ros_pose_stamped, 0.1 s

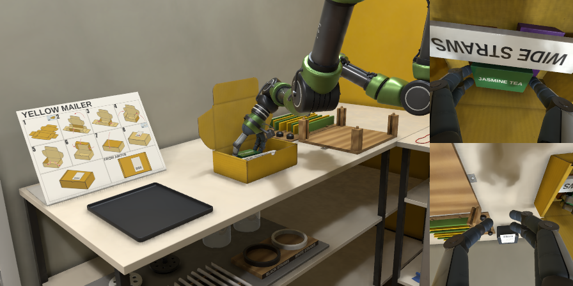R 528 -266 966, 42 0 -91, 0 100 0, 28, tips 0 -23 145, 12 22 146, -12 22 146. L 598 1 852, 34 0 -94, 1 100 0, 95, tips 0 56 145, 12 -56 146, -12 -56 146. Base. Camera -402 1020 1306, 72 -63 -28, -67 -74 -5
right_pose: {position: {x: 0.5281, y: -0.2656, z: 0.9661}, orientation: {x: 0.000, y: 0.976, z: -0.002, w: 0.216}}
right_gripper: {position: 0.0275}
right_thumb: {thumb_x: 0.0000, thumb_y: -0.0228, thumb_z: 0.1451}
right_index: {index_x: 0.0115, index_y: 0.0220, index_z: 0.1463}
right_middle: {middle_x: -0.0115, middle_y: 0.0217, middle_z: 0.1464}
left_pose: {position: {x: 0.5980, y: 0.0010, z: 0.8521}, orientation: {x: 0.006, y: 0.985, z: -0.001, w: 0.175}}
left_gripper: {position: 0.0950}
left_thumb: {thumb_x: 0.0000, thumb_y: 0.0563, thumb_z: 0.1453}
left_index: {index_x: 0.0115, index_y: -0.0558, index_z: 0.1464}
left_middle: {middle_x: -0.0115, middle_y: -0.0559, middle_z: 0.1464}
base: {forward: 0.0000, left: 0.0000, turn_left: 0.000}

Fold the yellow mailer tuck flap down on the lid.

right_pose: {position: {x: 0.5281, y: -0.2656, z: 0.9662}, orientation: {x: 0.000, y: 0.977, z: -0.002, w: 0.215}}
right_gripper: {position: 0.0272}
right_thumb: {thumb_x: 0.0000, thumb_y: -0.0229, thumb_z: 0.1451}
right_index: {index_x: 0.0115, index_y: 0.0214, index_z: 0.1462}
right_middle: {middle_x: -0.0115, middle_y: 0.0218, middle_z: 0.1463}
left_pose: {position: {x: 0.5978, y: 0.0011, z: 0.8593}, orientation: {x: 0.006, y: 0.985, z: -0.001, w: 0.175}}
left_gripper: {position: 0.0955}
left_thumb: {thumb_x: 0.0000, thumb_y: 0.0566, thumb_z: 0.1453}
left_index: {index_x: 0.0115, index_y: -0.0555, index_z: 0.1463}
left_middle: {middle_x: -0.0115, middle_y: -0.0556, middle_z: 0.1463}
base: {forward: -0.0001, left: 0.0000, turn_left: 0.000}
